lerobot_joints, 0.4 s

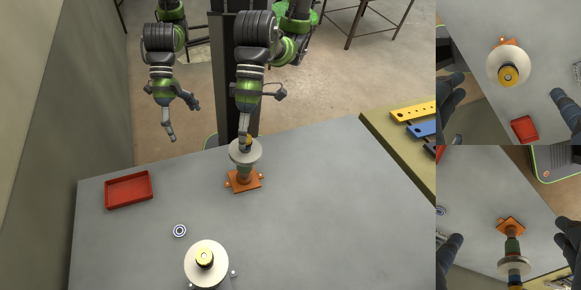R joints -13 -10 131 -5 -77 -146, 444 -109 223, 8 30 -95, -97 26 0, 117, tips 0 -68 146, 12 66 147, -12 66 147. L joints -21 7 124 -11 -92 -167, 495 80 276, 0 -1 -100, 100 -7 0, 109, tips 0 64 146, 12 -62 147, -12 -62 147. Torso joints 779. Base. Camera 951 104 776, -61 -14 -78, -15 99 -6
{"right_j1.pos": -12.9, "right_j2.pos": -10.5, "right_j3.pos": 130.8, "right_j4.pos": -5.4, "right_j5.pos": -77.5, "right_j6.pos": -146.2, "right_grip.pos": 93, "right_thumb_x.pos": 0.0, "right_thumb_y.pos": -67.6, "right_thumb_z.pos": 145.7, "right_index_x.pos": 11.5, "right_index_y.pos": 66.4, "right_index_z.pos": 147.0, "right_middle_x.pos": -11.5, "right_middle_y.pos": 66.4, "right_middle_z.pos": 147.0, "left_j1.pos": -21.4, "left_j2.pos": 7.3, "left_j3.pos": 123.6, "left_j4.pos": -10.7, "left_j5.pos": -92.1, "left_j6.pos": -166.7, "left_grip.pos": 86, "left_thumb_x.pos": 0.0, "left_thumb_y.pos": 63.5, "left_thumb_z.pos": 145.8, "left_index_x.pos": 11.5, "left_index_y.pos": -62.5, "left_index_z.pos": 146.9, "left_middle_x.pos": -11.5, "left_middle_y.pos": -62.5, "left_middle_z.pos": 146.9, "t1.pos": 779.3, "forward.pos": 0.0, "left.pos": 0.0, "turn_left.pos": 0.0}

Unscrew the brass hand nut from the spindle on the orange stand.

{"right_j1.pos": -12.9, "right_j2.pos": -10.5, "right_j3.pos": 130.8, "right_j4.pos": -5.4, "right_j5.pos": -77.5, "right_j6.pos": -146.2, "right_grip.pos": 93, "right_thumb_x.pos": 0.0, "right_thumb_y.pos": -67.9, "right_thumb_z.pos": 145.6, "right_index_x.pos": 11.5, "right_index_y.pos": 66.7, "right_index_z.pos": 146.9, "right_middle_x.pos": -11.5, "right_middle_y.pos": 66.7, "right_middle_z.pos": 146.9, "left_j1.pos": -21.0, "left_j2.pos": 4.7, "left_j3.pos": 121.7, "left_j4.pos": -10.5, "left_j5.pos": -87.6, "left_j6.pos": -166.0, "left_grip.pos": 77, "left_thumb_x.pos": 0.0, "left_thumb_y.pos": 56.9, "left_thumb_z.pos": 145.8, "left_index_x.pos": 11.5, "left_index_y.pos": -56.2, "left_index_z.pos": 146.9, "left_middle_x.pos": -11.5, "left_middle_y.pos": -56.2, "left_middle_z.pos": 146.9, "t1.pos": 779.3, "forward.pos": 0.0, "left.pos": 0.0, "turn_left.pos": 0.0}
